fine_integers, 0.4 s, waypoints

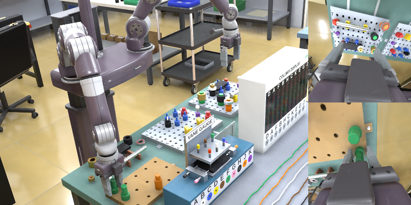R 446 -386 35, 0 0 -100, 0 -100 0, 43. L 403 423 216, 0 0 -100, 0 -100 0, 94. Base. Camera 1320 -1019 892, -63 63 -46, 74 67 -10
44626,-38599,3478,-31406,-23,55,4313,40322,42269,21583,31406,-1,-28,9400,0,0,0

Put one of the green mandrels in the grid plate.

44627,-38575,3490,-31408,-21,86,1889,40341,42245,21586,31407,-1,-15,9400,-1,7,1
